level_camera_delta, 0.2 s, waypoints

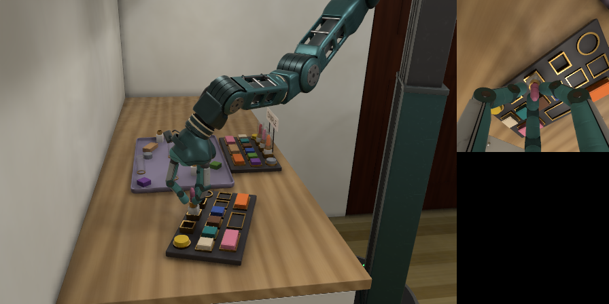R -70 438 814, 0 100 1, 97 0 23, 13, tips 0 -19 152, 16 10 153, -5 3 153. Base. Camera 510, 1 37 93, 100 -2 0

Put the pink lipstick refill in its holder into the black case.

R499501501500500500487t500511495i485491492m512493491 B500500500
